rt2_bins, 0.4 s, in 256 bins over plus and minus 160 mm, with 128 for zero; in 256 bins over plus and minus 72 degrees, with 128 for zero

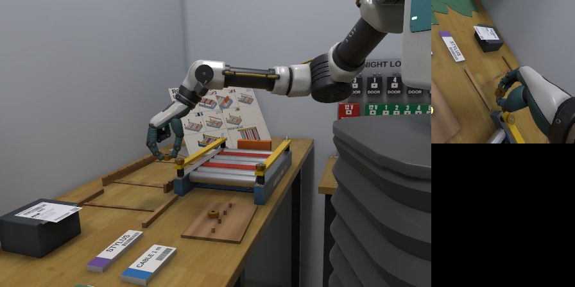R 462 -484 142, -1 0 -100, 98 20 -1, 18, tips 15 31 124, 24 65 125, 6 63 125, -10 42 56, -22 42 51. Base. Camera 309 451 380, 3 -97 -22, -100 -2 -4

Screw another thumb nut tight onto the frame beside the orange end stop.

0 128 80 128 128 128 163 246 128 128 128 128 128 128 128 128 128 128 128 128 128 128 128 128 128 128
